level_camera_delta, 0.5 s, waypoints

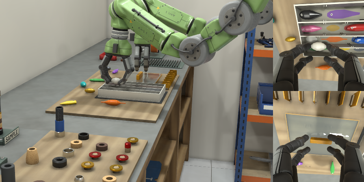R 34 394 1828, 0 100 -1, -10 0 -100, 47, tips 18 -31 146, 18 31 147, -18 31 147, -18 -31 147. L -65 392 1573, -8 100 -4, 97 7 -25, 35, tips 18 25 146, 18 -26 146, -18 -23 146, -18 23 146. Base. Camera 1262, 1 26 96, 100 -3 0

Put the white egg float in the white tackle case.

R500500499500500500499t500500501i500500500m500501500r500499500 L503500503500495500485t500498499i500502499m500500500r500500500 B500500500
